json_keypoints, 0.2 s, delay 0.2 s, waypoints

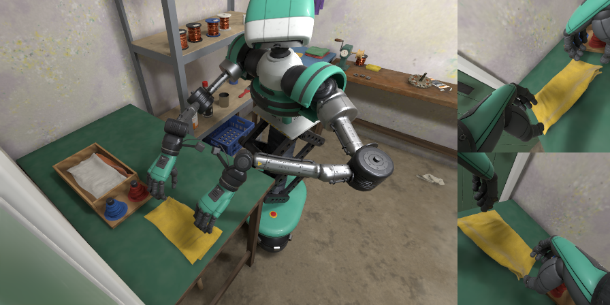R 625 109 857, 5 2 -100, 87 48 6, 40, tips 15 19 124, 21 74 125, 4 75 125, -13 75 122, -27 77 110. L 559 282 863, 7 1 -100, -99 -11 -7, 39, tips 15 -20 124, 21 -74 125, 4 -74 125, -13 -75 122, -27 -77 109. Base. Camera 711 634 1488, -39 -62 -68, -84 55 -1
{"right": {"points": [618.5, 106.5, 976.3, 598.5, 94.9, 854.8, 650.9, 123.9, 858.2], "thumb": [15.0, 19.4, 124.3], "index": [21.0, 74.3, 125.2], "middle": [4.3, 74.5, 125.2], "ring": [-12.6, 74.9, 121.5], "little": [-27.3, 77.0, 109.6]}, "left": {"points": [551.1, 281.2, 982.6, 529.9, 279.0, 860.8, 588.8, 285.3, 865.0], "thumb": [14.7, -19.6, 124.3], "index": [21.2, -73.9, 125.5], "middle": [3.6, -74.1, 125.2], "ring": [-12.7, -75.0, 121.6], "little": [-27.4, -77.0, 109.5]}, "base": [0.0, 0.0, 0.000]}

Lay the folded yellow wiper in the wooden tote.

{"right": {"points": [620.3, 109.7, 941.2, 601.1, 99.0, 819.5, 653.8, 128.2, 823.6], "thumb": [15.2, 18.9, 124.3], "index": [20.9, 73.9, 125.2], "middle": [4.4, 74.6, 125.2], "ring": [-12.5, 74.4, 121.5], "little": [-27.2, 77.2, 109.6]}, "left": {"points": [557.0, 282.5, 947.5, 536.9, 280.5, 825.6, 595.7, 286.8, 830.2], "thumb": [14.9, -19.7, 124.3], "index": [21.2, -74.0, 125.4], "middle": [3.6, -74.2, 125.2], "ring": [-12.7, -75.3, 121.6], "little": [-27.3, -77.4, 109.5]}, "base": [0.2, -0.1, -0.001]}
